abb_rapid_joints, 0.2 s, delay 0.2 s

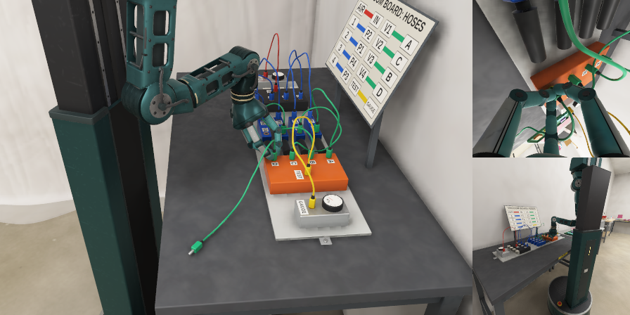R joints -60 -18 118 1 -100 82, 259 137 58, 59 -22 -78, 72 -29 63, 2, tips 0 0 144, 11 6 151, -13 7 151. Torso joints 791. Base. Camera 466 -775 647, -26 80 -54, 95 31 0
MoveAbsJ [-60.0,-17.9,118.3,1.5,-99.6,81.6], vmax, fine, tool0;
g_MoveTo 1.9;
Set_thumb [0.0,0.1,144.4];
Set_index [11.0,6.3,151.2];
Set_middle [-12.9,7.5,150.7];
Set_torso [791.0];
Set_base [0.0,0.0,0.0];

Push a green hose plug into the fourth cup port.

MoveAbsJ [-61.0,-18.1,119.6,0.9,-100.8,82.5], vmax, fine, tool0;
g_MoveTo 4.5;
Set_thumb [0.0,-3.6,145.5];
Set_index [12.7,7.6,151.0];
Set_middle [-14.6,8.7,150.4];
